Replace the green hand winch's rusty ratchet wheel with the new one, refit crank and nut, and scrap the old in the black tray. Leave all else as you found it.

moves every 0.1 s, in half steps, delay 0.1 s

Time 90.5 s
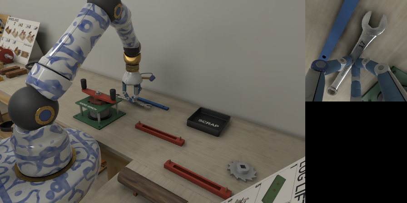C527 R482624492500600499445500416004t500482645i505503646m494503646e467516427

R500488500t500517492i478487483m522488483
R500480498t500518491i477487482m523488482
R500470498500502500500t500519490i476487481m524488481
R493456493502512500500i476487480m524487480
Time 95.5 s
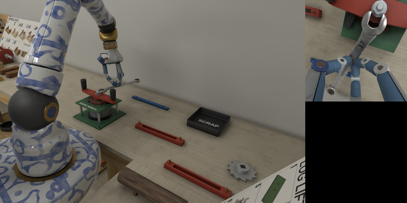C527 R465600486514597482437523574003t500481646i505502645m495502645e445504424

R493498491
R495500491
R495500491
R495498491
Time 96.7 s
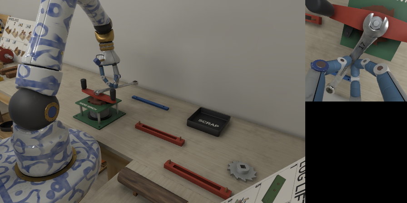C527 R462600481514597483437523574003t500481646i503502645m494501645e443501420

R500498502
hold
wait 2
R494500503500492500500
R491502507500484500500
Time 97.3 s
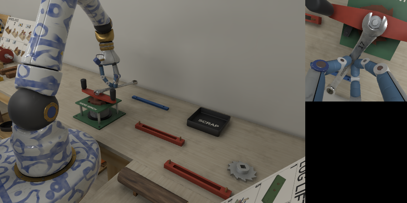C527 R462600482514597482436523574003t500481646i504502645m494501645e443502421

R485502510500476500500
R483500510500472500500
R475498513500466502500m526488479
R470498516500462502500
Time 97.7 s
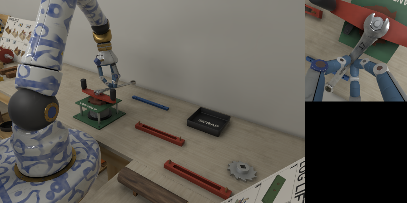C527 R460601483517597484425523562004t500480646i503501645m493500645e443502421

R468498516500460502500
R463498512502458502500
R463498510502456502500
R464498506500458502500
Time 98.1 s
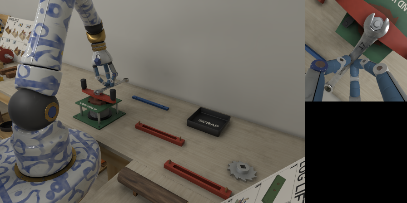C527 R454601486521597490411523538004t500480646i503501645m493500645e441501420

R468498502500460502500
R473498497500464500500
R486498498500478500500
hold
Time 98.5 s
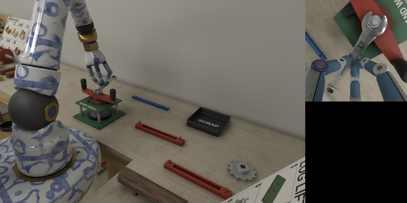C527 R448601486523597496404523513004t500480646i504501645m494501645e439499418

hold
R502498498500502500500
hold
R500498500
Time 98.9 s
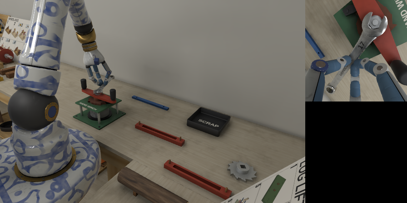C527 R448601486522597496403523513004t500480646i504501645m494501645e440499418

R498500504
R497500510
R498498520
R497496527
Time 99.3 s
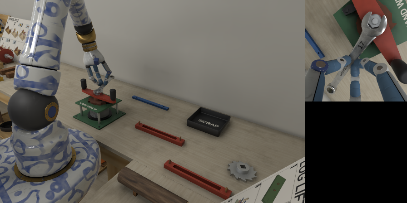C527 R448601488522597496403523513004t500480646i504501645m494501645e440501420

R495490527
R497476523
R498462516
R502448518502504502500
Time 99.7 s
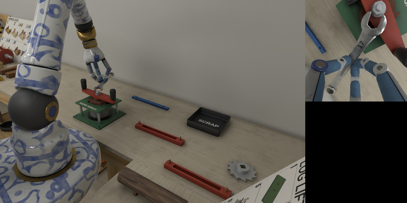C527 R447597493522597496403523513004t500480646i504501645m494501645e440502422

R507442527502510504500
R517456546502522504500
R528488567501536506500
R533526581503544508500
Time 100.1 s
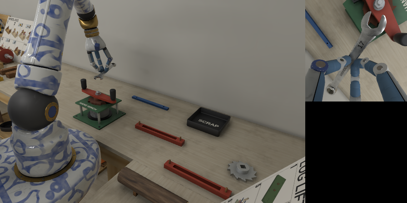C527 R449588500519598495405520524004t500480646i504501645m494501645e441506428

R535562580505544509500
R530586569507538507500
R525604556505530506500
R517606538504522504500
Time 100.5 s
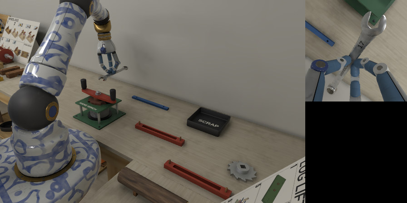C527 R456601516511599492415514551004t500480646i504501645m494501645e445523443

R509598523504512502500
R505580509504506500500
R500560502
R500540500
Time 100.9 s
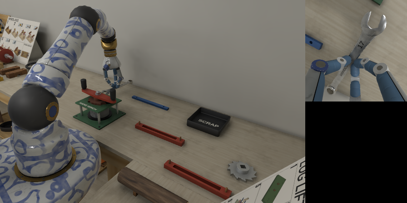C527 R458621520510599493420512559004t500480646i504501645m494501645e447532448

R500524500
R500512500
hold
R500500498
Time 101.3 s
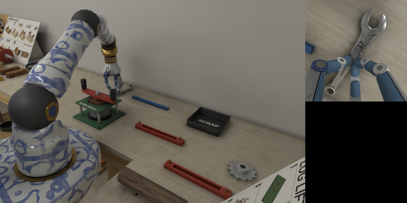C527 R457625520510599493420512559004t500480646i504501645m494501645e447533449

hold
hold
R500500500
R500502500
R500504500
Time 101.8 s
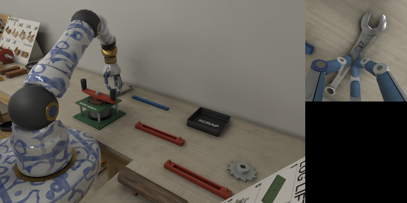C527 R457626520510599493420512559004t500480646i504501645m494501645e447533449

R500506500
R500506500
R500498500
hold
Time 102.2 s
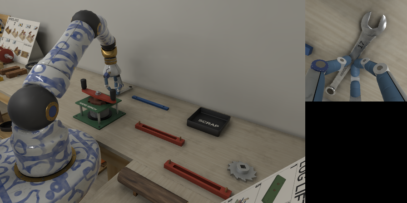C527 R457626520510599493420512559003t500481646i504501645m494501645e447533449

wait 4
Rm525488480
Rt500515492i484492487m517493487
Rt500503498i502503497m499503497
Rt500493500i517511501m484511501
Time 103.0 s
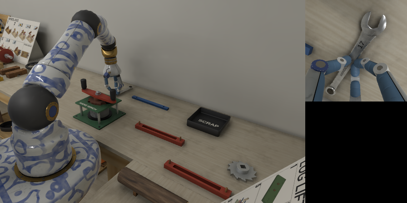C527 R458626520510599493420512559004t500481646i504501645m494501645e447533449

Rt500491501i519512502m482512502
Rt500490502
Rt500496501
hold
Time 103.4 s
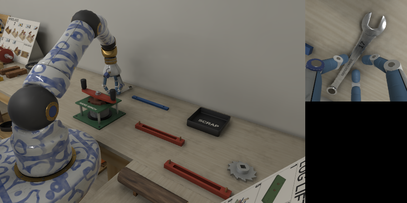C527 R457626520510599493420512559036t500472646i522513646m478513646e447533449

hold
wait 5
R500494498500500502500
R500486498500500504500
R502474500505500506500
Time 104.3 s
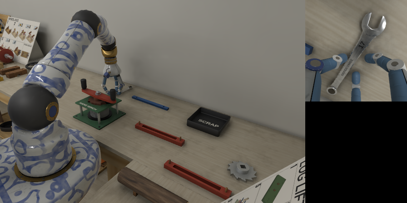C527 R457626520509599494420511559039t500472647i524514646m476514646e447533449

R502464500507500509500
R502460498507500511500
R502462498505500509500
R502470500503500508500
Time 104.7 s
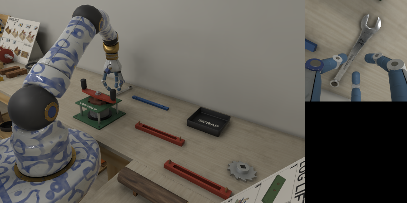C527 R458619520503600498419504559039t500472647i524514646m476514646e450527445

R500480500503500506500
R500490500
hold
hold
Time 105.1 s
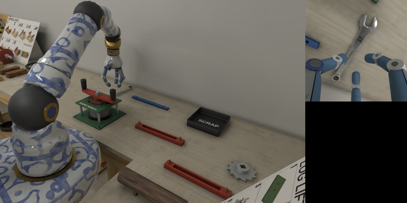C527 R457615520500600500419500559039t500472647i524514646m476514646e451526444

hold
hold
Rt500493503i507504503m494504503
Rt500479505i522513505m478513505
Rt500458503i537521503m463522503
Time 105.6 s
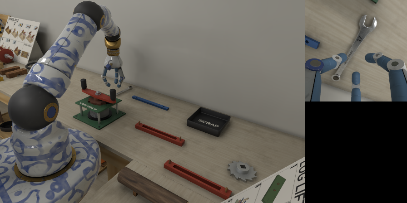C527 R457615520500600500419500559055t500464650i531518649m469518649e451526444

Rt500455498i539522498m461523498
Rt500468495i528516495m472516495
hold
Rt500494498
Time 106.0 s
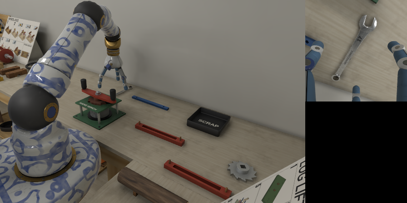C527 R457615520500600500419500559142t500420647i569540648m431540648e451526444

hold
hold
R500494498500508500500t500506500i498499500m502499500
R499486494500518500500t500513500i493496500m507496500
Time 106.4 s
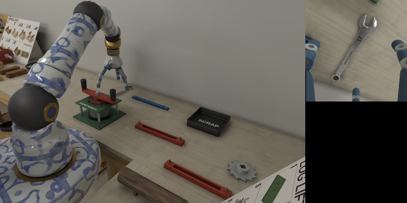C527 R457615520500600500420500561142t500419647i570540647m430540647e451526444

R499476488500534500500i490494500m510495500
R498466482500548500500t500509499i491495499m509495499
R497460478500556500500t500506499i491495499m508495499
R497456478500560500500t500505500i490494500m509495500
